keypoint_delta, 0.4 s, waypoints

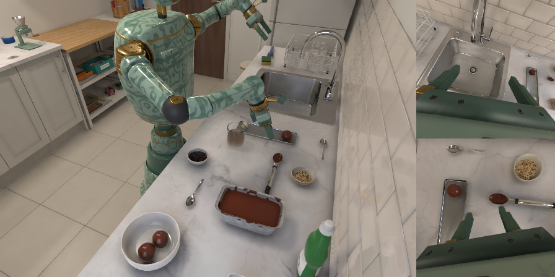R 249 606 816, 44 90 -4, -6 -1 -100, 58. L 300 387 1348, 67 70 -23, -33 0 -95, 110. Base. Camera 716, 0 62 79, 100 0 0

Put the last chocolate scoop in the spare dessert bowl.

R586515566465498540528499549 L500500500499500500500500500 B500500500
